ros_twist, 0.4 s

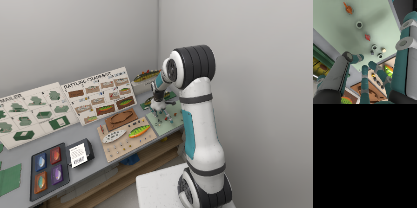R 561 17 60, 0 0 -100, -27 96 0, 20, tips 0 -18 147, 113 -37 129, 10 14 147, -11 15 147, -113 -36 129. Base. Camera 18 168 814, 63 -16 -76, -25 -97 0

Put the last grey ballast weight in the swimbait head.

twist: {linear: {x: -0.055, y: 0.005, z: -0.042}, angular: {x: 0.00, y: -0.01, z: 0.73}}
gripper: {position: 0.020}
thumb: {thumb_x: 0.000, thumb_y: 0.000, thumb_z: 0.000}
index: {index_x: 0.000, index_y: 0.000, index_z: 0.000}
middle: {middle_x: 0.000, middle_y: 0.000, middle_z: 0.000}
ring: {ring_x: 0.000, ring_y: 0.000, ring_z: 0.000}
little: {little_x: 0.000, little_y: 0.000, little_z: 0.000}
cmd_vel: {linear: {x: 0.000, y: 0.000}, angular: {z: 0.000}}
